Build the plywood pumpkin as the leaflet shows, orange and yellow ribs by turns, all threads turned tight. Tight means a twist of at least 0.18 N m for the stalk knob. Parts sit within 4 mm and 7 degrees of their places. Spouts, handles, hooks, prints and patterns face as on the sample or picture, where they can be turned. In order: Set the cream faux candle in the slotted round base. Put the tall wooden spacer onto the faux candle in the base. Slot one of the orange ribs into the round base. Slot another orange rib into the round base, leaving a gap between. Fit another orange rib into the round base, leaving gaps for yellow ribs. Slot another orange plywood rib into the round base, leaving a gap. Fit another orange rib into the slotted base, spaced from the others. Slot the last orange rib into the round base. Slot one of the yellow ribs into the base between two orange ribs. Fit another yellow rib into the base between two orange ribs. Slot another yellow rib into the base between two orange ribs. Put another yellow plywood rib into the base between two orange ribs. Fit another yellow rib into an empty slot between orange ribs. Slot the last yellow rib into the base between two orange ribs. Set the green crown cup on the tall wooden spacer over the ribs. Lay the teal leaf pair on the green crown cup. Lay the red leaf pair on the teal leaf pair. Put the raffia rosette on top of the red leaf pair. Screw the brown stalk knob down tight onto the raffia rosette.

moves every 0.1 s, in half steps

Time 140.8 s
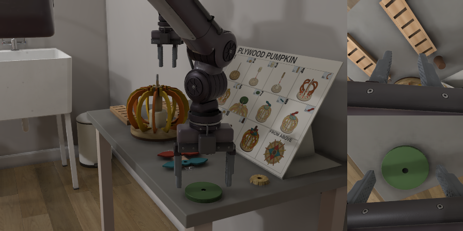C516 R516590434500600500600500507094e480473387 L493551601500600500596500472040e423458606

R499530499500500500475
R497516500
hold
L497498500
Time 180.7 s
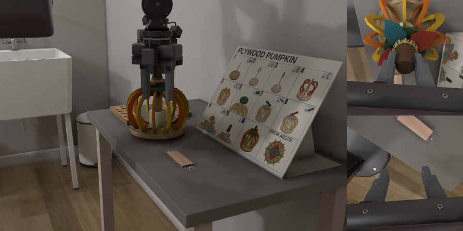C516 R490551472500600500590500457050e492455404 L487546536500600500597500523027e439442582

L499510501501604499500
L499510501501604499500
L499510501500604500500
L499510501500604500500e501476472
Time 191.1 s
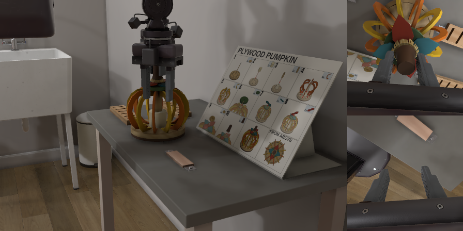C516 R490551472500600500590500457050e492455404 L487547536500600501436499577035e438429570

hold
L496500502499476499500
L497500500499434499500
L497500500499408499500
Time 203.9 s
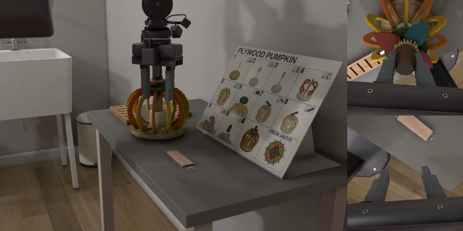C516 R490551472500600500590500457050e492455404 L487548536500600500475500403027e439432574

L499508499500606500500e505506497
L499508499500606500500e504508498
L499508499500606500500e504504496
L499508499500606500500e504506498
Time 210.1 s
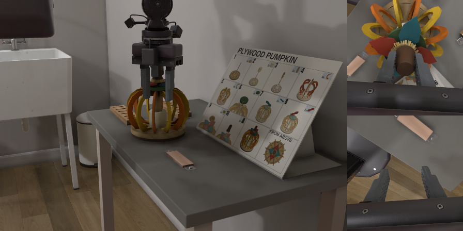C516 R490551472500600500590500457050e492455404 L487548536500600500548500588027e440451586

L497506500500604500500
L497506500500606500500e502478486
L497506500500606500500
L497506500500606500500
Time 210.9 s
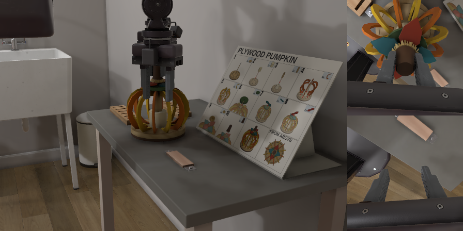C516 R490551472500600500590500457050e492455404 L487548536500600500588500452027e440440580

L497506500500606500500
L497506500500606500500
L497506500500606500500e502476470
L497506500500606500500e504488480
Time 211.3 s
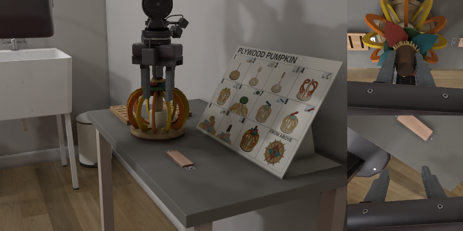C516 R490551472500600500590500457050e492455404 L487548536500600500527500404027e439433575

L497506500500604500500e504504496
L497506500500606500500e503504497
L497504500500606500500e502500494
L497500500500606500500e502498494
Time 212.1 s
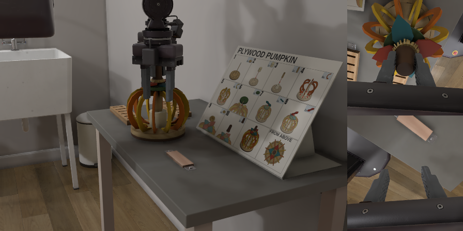C516 R490551472500600500590500457050e492455404 L487548536500600500421500438027e439433574

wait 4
L496498499
hold
hold
L496498499499500499510
L496498499499500499508
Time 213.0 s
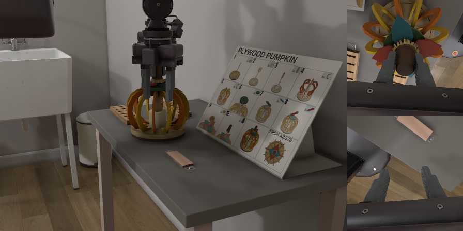C516 R490551472500600500590500457050e492455404 L487548536500600500421500438027e439433574

hold
L497498500
L499498501500496500500
L499500501500462500500
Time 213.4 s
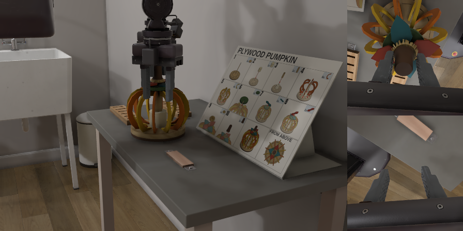C516 R490551472500600500590500457050e492455404 L487548536500600500422500437035e439433574

L497500503500420500500
L497500503500400500500
L497498500500402500477
L497498500500436500500
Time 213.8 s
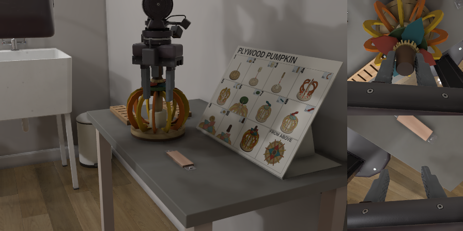C516 R490551472500600500590500457050e492455404 L487548536500600500478500403029e439439579

L496500499500476500500
hold
L496500499500506500500
L496504499500540500500e502488486
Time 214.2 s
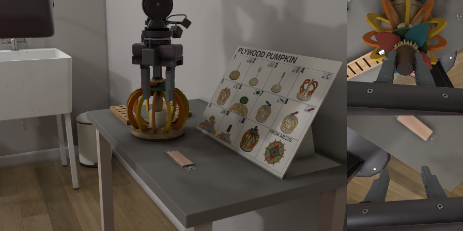C516 R490551472500600500590500457050e492455404 L487548536500600500488500401027e439439580

L496508499500574500500
L496508499500560500500
L496508499500526500500
hold
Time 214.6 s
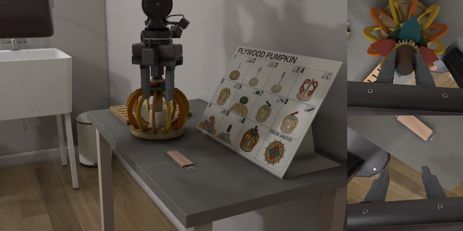C516 R490551472500600500590500457050e492455404 L487548536500600501453501412027e439436577

hold
hold
hold
L496508499499528501500
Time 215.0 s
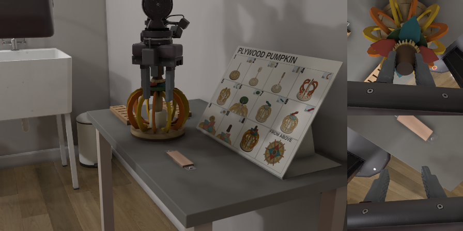C516 R490551472500600500590500457050e492455404 L487548536500600501453501412027e439436577

L496508499499554501500
L496508499499564501500
L496508499499564501500
L496508499500564500500
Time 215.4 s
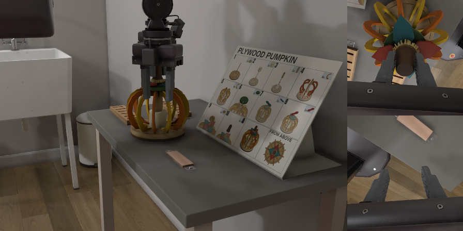C516 R490551472500600500590500457050e492455404 L487548536500600500422500438029e439433575

L494508500500564500500e504500493
L495506503500564500500e503502497
L496506502499562501500e504506501
L496506502500562500500e504510501
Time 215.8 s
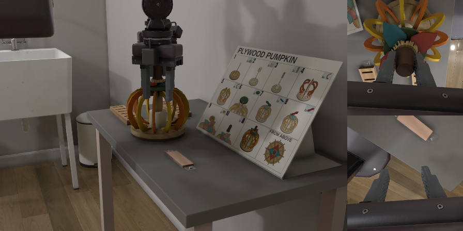C516 R490551472500600500590500457050e492455404 L487548536500600500403500474028e439433574

L496506502500562500500
L496506502500564500500e504502496
L497506500500560500500e506508500
L497506500500538500500
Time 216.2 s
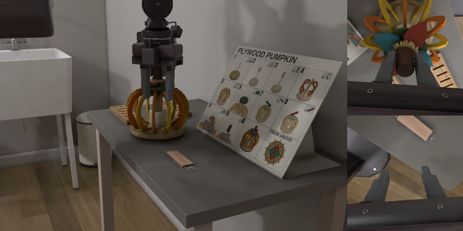C516 R490551472500600500590500457050e492455404 L487548536500600500403500523030e439433574

hold
L497506503500504500500
hold
hold
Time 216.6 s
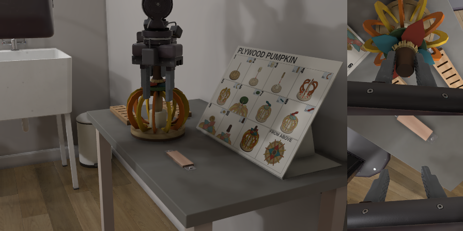C516 R490551472500600500590500457050e492455404 L487548536500600500404500529030e439433574

hold
hold
L499500501500500500500
hold
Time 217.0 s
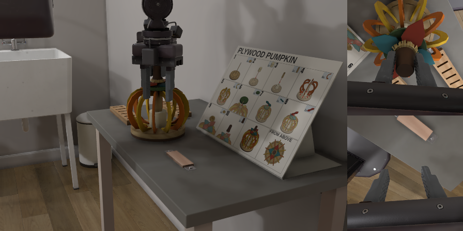C516 R490551472500600500590500457050e492455404 L487548536500600500404500529030e439433574

hold
hold
L497498500
hold
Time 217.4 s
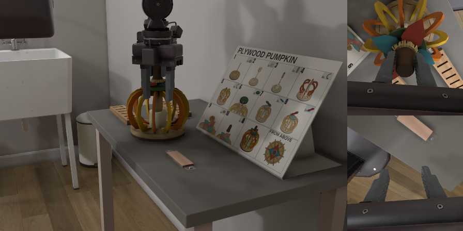C516 R490551472500600500590500457050e492455404 L487548536500600500404500529030e439433574

hold
hold
L497498500500500500511
hold
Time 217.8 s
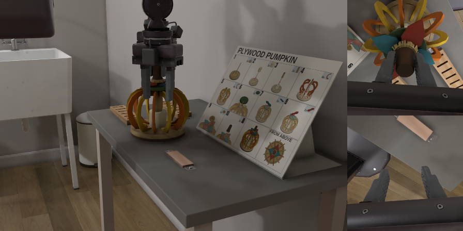C516 R490551472500600500590500457050e492455404 L487548536500600500404500529030e439432574

hold
hold
hold
hold
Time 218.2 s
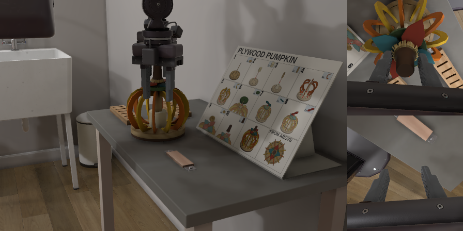C516 R490551472500600500590500457050e492455404 L487548535500600500404500529041e439432574

hold
L497490503
L497476503500502500500
L493446502
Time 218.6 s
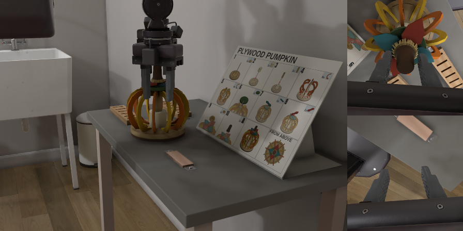C516 R490551472500600500590500457050e492455404 L487547536500600500404500529041e438431574

L485418502
L457418507
L423438512
L402462515
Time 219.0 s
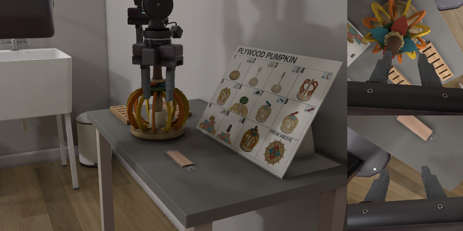C516 R490551472500600500590500457050e492455404 L480531536500600500404500530041e426421579

L398478516
L416488514
L445494508
L473498503
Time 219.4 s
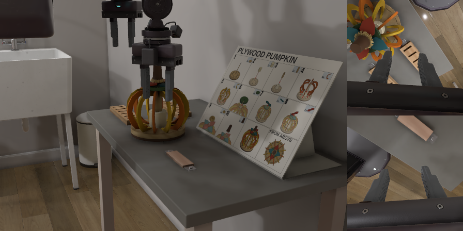C516 R490551472500600500590500457050e492455404 L461527539500600500404500529041e415418587

hold
L497500500
hold
hold
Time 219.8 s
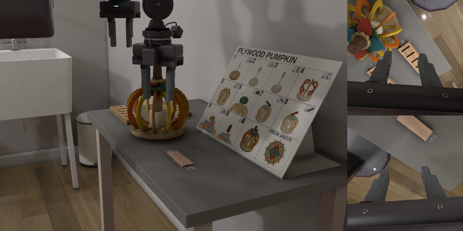C516 R490551472500600500590500457050e492455404 L460527539500600500404500530041e415418587

hold
hold
L497498500
hold
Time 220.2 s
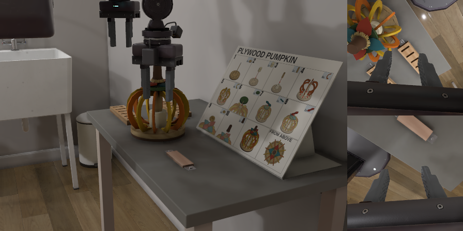C516 R490551472500600500590500457050e492455404 L459527539500600500404500530041e415418587

hold
hold
hold
hold
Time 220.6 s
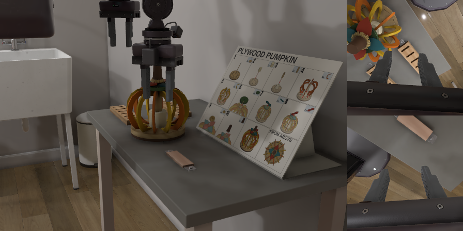C516 R490551472500600500590500457050e492455404 L460526539500600500404500530041e414418587

done
